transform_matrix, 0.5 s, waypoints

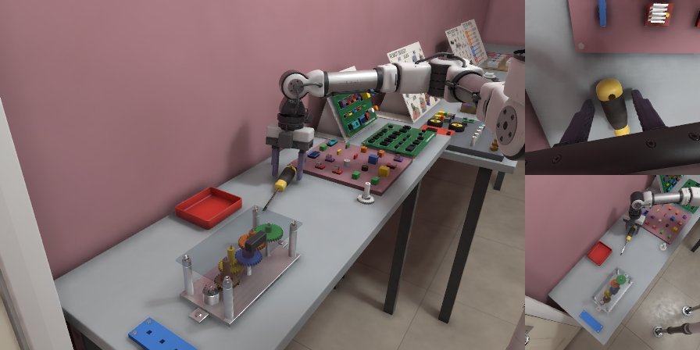R 730 103 823, -7 10 -99, -84 -54 0, 55. Base. Camera 12 692 1275, 73 -52 -44, -58 -82 1
matrix: 0.538 -0.840 -0.069 0.730 -0.834 -0.542 0.100 0.103 -0.121 0.004 -0.993 0.823; gripper: 0.055
base: 0.000 0.000 0.000

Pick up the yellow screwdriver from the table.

matrix: 0.449 -0.842 -0.300 0.730 -0.704 -0.540 0.462 0.103 -0.550 0.004 -0.835 0.820
